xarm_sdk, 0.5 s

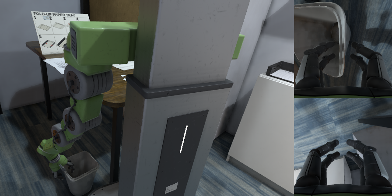R 275 -565 552, 0 0 -100, 100 -3 0, 18, tips 18 -17 147, 18 17 147, -18 17 147, -18 -17 147. L 444 257 193, 9 -33 -94, -25 91 -34, 41, tips 18 29 147, 18 -29 146, -18 -29 147, -18 29 147. Base. Camera -501 335 1182, 76 -47 -44, -47 -88 12
right.set_servo_cartesian([275.1, -565.2, 551.9, -179.9, 0.1, 88.2])
right.set_gripper_position(121)
right.move_thumb(18.4, -17.1, 146.8)
right.move_index(18.4, 16.8, 146.7)
right.move_middle(-18.4, 16.8, 146.7)
right.move_ring(-18.4, -16.9, 146.7)
left.set_servo_cartesian([444.1, 257.0, 192.6, -160.2, 0.1, -164.6])
left.set_gripper_position(280)
left.move_thumb(18.2, 28.6, 146.8)
left.move_index(18.4, -28.9, 146.4)
left.move_middle(-18.4, -28.9, 146.7)
left.move_ring(-18.4, 28.8, 146.7)
base.move(0.0, 0.0, 0.0)

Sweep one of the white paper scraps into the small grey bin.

right.set_servo_cartesian([275.0, -564.9, 552.0, -179.9, 0.0, 88.2])
right.move_index(18.4, 16.8, 147.2)
right.move_middle(-18.4, 17.0, 146.7)
right.move_ring(-18.4, -17.1, 146.7)
left.set_servo_cartesian([444.2, 257.0, 192.6, -160.2, 0.1, -164.6])
left.set_gripper_position(164)
left.move_thumb(18.2, 18.9, 146.8)
left.move_index(18.4, -20.5, 146.4)
left.move_middle(-18.4, -19.6, 146.7)
left.move_ring(-18.4, 19.5, 146.7)
base.move(0.0, -0.2, 0.0)
